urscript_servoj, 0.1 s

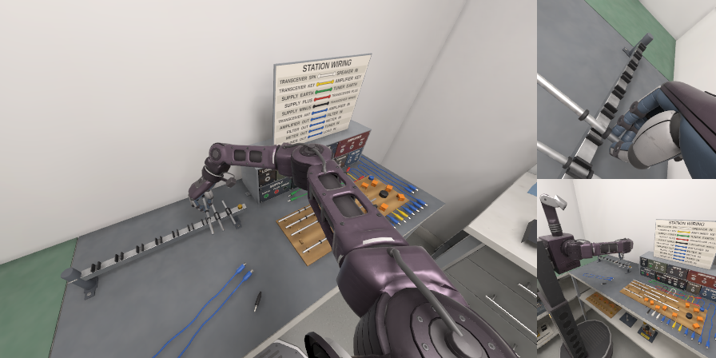R joints 85 26 -97 67 121 -57 -60, 564 -32 984, 0 0 -100, 3 100 0, 4, tips 13 29 105, 20 46 105, 5 45 105, -9 35 48, -18 35 44. Torso joints 730. Base. Head -28 42. Camera 127 -40 1458, 65 -35 -67, -47 -88 0
servoj([1.4779, 0.4617, -1.6894, 1.1653, 2.1112, -0.9993, -1.0444])
rq_move(243)
set_thumb([0.013, 0.029, 0.105])
set_index([0.020, 0.046, 0.105])
set_middle([0.005, 0.045, 0.105])
set_ring([-0.009, 0.035, 0.048])
set_little([-0.018, 0.035, 0.044])
set_torso([0.730])
set_base([0.000, 0.000, 0.0000])
set_head([-0.4895, 0.7344])

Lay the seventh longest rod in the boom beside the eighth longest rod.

servoj([1.4779, 0.4664, -1.6887, 1.1703, 2.1115, -0.9978, -1.0446])
rq_move(255)
set_thumb([0.014, 0.039, 0.102])
set_index([0.019, 0.042, 0.104])
set_middle([0.005, 0.041, 0.104])
set_ring([-0.009, 0.036, 0.048])
set_little([-0.018, 0.035, 0.043])
set_base([0.001, 0.003, 0.0474])
set_head([-0.4872, 0.7341])
